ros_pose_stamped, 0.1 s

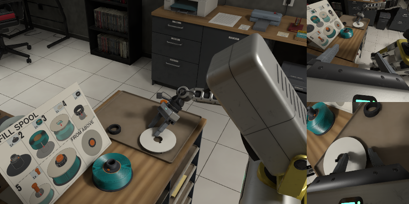R 504 -413 827, 45 56 -70, 67 -72 -15, 60. L 346 276 1072, 17 -88 -44, -98 -10 -18, 110. Base. Camera 143 504 1675, 30 -76 -58, -92 -38 2
right_pose: {position: {x: 0.5036, y: -0.4134, z: 0.8268}, orientation: {x: -0.868, y: -0.309, z: -0.330, w: 0.207}}
right_gripper: {position: 0.0598}
left_pose: {position: {x: 0.3460, y: 0.2758, z: 1.0721}, orientation: {x: 0.596, y: -0.603, z: 0.441, w: 0.294}}
left_gripper: {position: 0.1100}
base: {forward: 0.0000, left: 0.0000, turn_left: 0.000}

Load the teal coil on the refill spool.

right_pose: {position: {x: 0.5037, y: -0.4135, z: 0.8259}, orientation: {x: -0.869, y: -0.308, z: -0.327, w: 0.209}}
right_gripper: {position: 0.0198}
left_pose: {position: {x: 0.3461, y: 0.2758, z: 1.0720}, orientation: {x: 0.596, y: -0.603, z: 0.441, w: 0.294}}
base: {forward: -0.0002, left: 0.0000, turn_left: 0.000}
